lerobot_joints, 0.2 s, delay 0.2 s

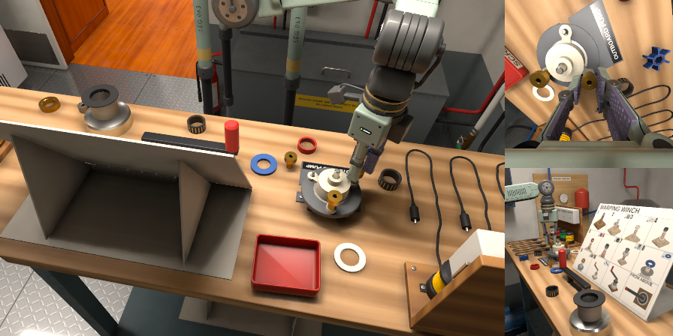R joints -88 106 81 97 73 97 106, 632 303 91, 0 0 -100, -88 47 0, 22. Torso joints 618. Base. Camera 1083 185 587, -63 -10 -77, -18 98 2
{"j1.pos": -87.5, "j2.pos": 106.2, "j3.pos": 80.6, "j4.pos": 96.6, "j5.pos": 72.5, "j6.pos": 96.9, "j7.pos": 106.4, "grip.pos": 19, "t1.pos": 617.6, "forward.pos": 0.0, "left.pos": 0.0, "turn_left.pos": 0.0}

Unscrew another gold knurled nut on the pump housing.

{"j1.pos": -88.2, "j2.pos": 110.7, "j3.pos": 84.3, "j4.pos": 96.7, "j5.pos": 68.7, "j6.pos": 92.7, "j7.pos": 58.3, "grip.pos": 0, "t1.pos": 617.7, "forward.pos": 0.0, "left.pos": 0.2, "turn_left.pos": 0.0}
